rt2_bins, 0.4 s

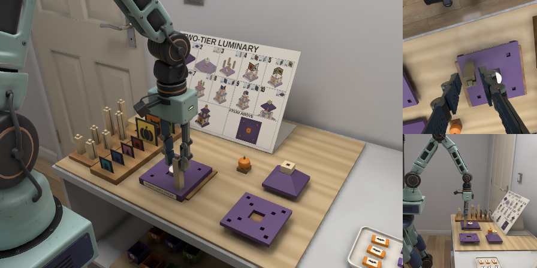R 416 -22 917, 0 0 -100, -1 100 0, 34. Base. Camera -156 -507 1447, 69 50 -53, 57 -82 -3

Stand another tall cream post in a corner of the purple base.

0 128 128 144 128 128 128 191 128 128 128
